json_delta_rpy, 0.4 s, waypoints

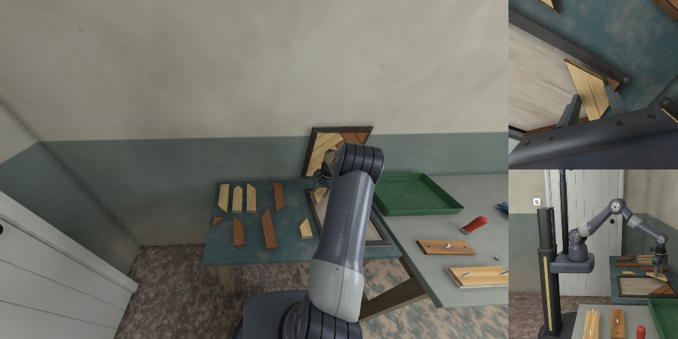R 596 -218 62, 0 0 -100, 71 70 0, 49. Base. Camera 26 149 733, 75 -3 -66, -4 -100 0

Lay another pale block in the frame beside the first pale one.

{"arm": {"position": {"x": -3.7, "y": 1.4, "z": -5.4}, "grip": 0.33}, "base": {"forward": -0.1, "left": 0.1, "turn_left": 0.0}}
